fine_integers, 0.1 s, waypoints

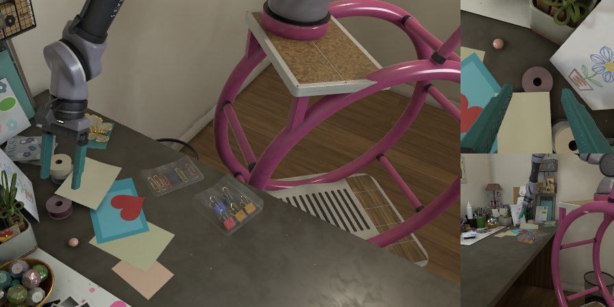R 831 209 832, 23 33 -91, 82 -57 0, 62. Camera 723 881 1498, -26 -69 -67, -96 27 10
83122,20878,83210,-25708,-13414,-5429,6181

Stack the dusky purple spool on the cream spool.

83386,21865,81210,-25774,-13299,-5461,6181
